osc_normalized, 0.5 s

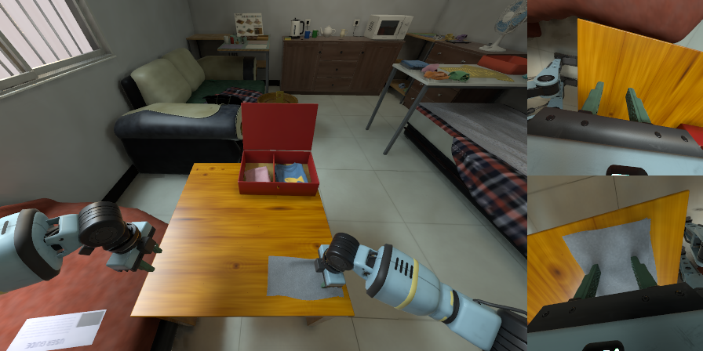R 407 -204 554, 0 3 -100, -100 1 0, 55. L 410 326 693, 0 -8 -100, 100 -1 0, 41. Base. Head 0 45. Camera 219 0 1234, 71 0 -71, 0 -100 0

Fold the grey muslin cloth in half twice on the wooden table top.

[0.000, -0.156, 0.000, 0.004, -0.002, 0.001, 0.00, 0.000, 0.000, 0.000, 0.000, 0.000, 0.000, 0.26, 0.000, 0.000, 0.000, 0.000, 0.000]
